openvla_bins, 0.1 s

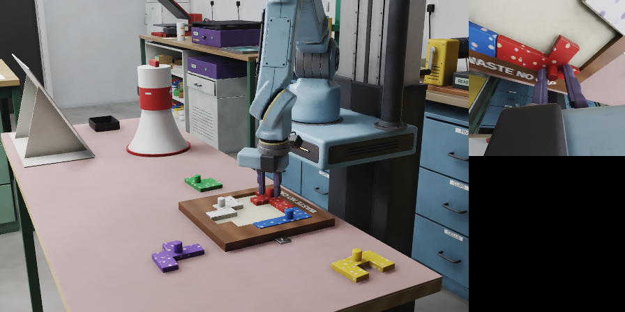R 88 75 1180, 4 93 36, -92 -11 38, 24. Base. Camera 446, -1 -96 -29

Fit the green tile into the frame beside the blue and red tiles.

129 124 127 128 128 128 84 128 128 128
